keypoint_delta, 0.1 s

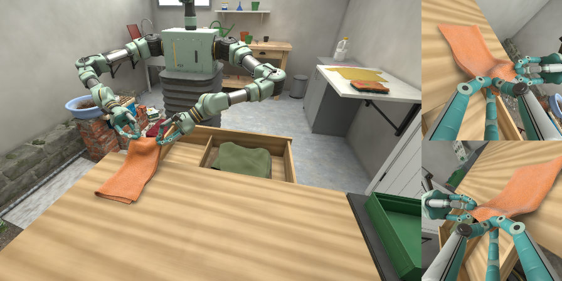R -291 421 640, 68 44 -58, -53 85 3, 0, tips 0 -4 145, 8 -2 146, -5 8 147. L -190 421 610, -81 52 -28, -57 -80 18, 3, tips 0 8 147, 8 -4 148, -8 -6 148. Base. Camera 1358, 0 57 82, 100 -1 0

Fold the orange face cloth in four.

R500497499525461499476541502t500528478i461484463m536474461 L500499500475463509527536492t500467475i461521460m538524460
